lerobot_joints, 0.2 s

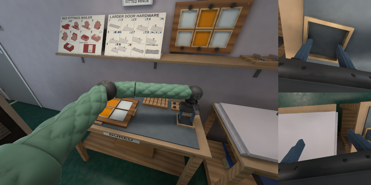R joints -59 85 81 126 101 -109 34, 485 -560 286, 0 0 -100, 0 100 0, 110. L joints 84 4 -92 91 83 -88 77, 678 -259 35, 0 0 -100, 18 98 0, 61. Torso joints 445. Base. Head 6 32. Camera 149 3 565, 84 9 -54, 10 -99 -1
{"right_j1.pos": -58.6, "right_j2.pos": 85.5, "right_j3.pos": 81.3, "right_j4.pos": 126.2, "right_j5.pos": 101.5, "right_j6.pos": -109.5, "right_j7.pos": 33.8, "right_grip.pos": 100, "left_j1.pos": 83.5, "left_j2.pos": 3.9, "left_j3.pos": -91.6, "left_j4.pos": 90.7, "left_j5.pos": 82.9, "left_j6.pos": -87.8, "left_j7.pos": 76.9, "left_grip.pos": 56, "t1.pos": 444.6, "forward.pos": 0.0, "left.pos": 0.0, "turn_left.pos": 0.0, "pan.pos": 5.9, "tilt.pos": 32.0}

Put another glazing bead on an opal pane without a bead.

{"right_j1.pos": -58.6, "right_j2.pos": 85.5, "right_j3.pos": 81.4, "right_j4.pos": 126.2, "right_j5.pos": 101.5, "right_j6.pos": -109.5, "right_j7.pos": 33.8, "right_grip.pos": 100, "left_j1.pos": 83.2, "left_j2.pos": 3.9, "left_j3.pos": -91.9, "left_j4.pos": 90.8, "left_j5.pos": 82.5, "left_j6.pos": -87.5, "left_j7.pos": 77.0, "left_grip.pos": 56, "t1.pos": 444.8, "forward.pos": 0.0, "left.pos": 0.1, "turn_left.pos": 0.0, "pan.pos": 5.9, "tilt.pos": 32.0}
